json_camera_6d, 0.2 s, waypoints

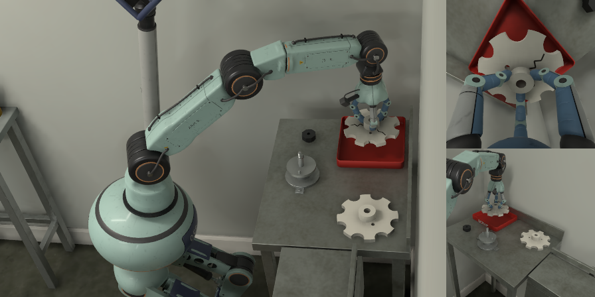R 426 -79 1990, 15 74 66, 3 -67 74, 35, tips 0 -25 145, 22 13 145, -23 13 145. Camera 1425, -16 -73 -66
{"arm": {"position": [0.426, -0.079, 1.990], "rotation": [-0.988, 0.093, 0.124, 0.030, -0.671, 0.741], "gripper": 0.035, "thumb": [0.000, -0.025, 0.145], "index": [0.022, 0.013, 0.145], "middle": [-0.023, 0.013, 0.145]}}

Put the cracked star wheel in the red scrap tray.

{"arm": {"position": [0.429, -0.064, 2.005], "rotation": [-0.988, 0.093, 0.124, 0.029, -0.671, 0.741], "gripper": 0.020, "thumb": [0.000, 0.002, 0.132], "index": [-0.010, -0.006, 0.123], "middle": [0.010, -0.006, 0.124]}}
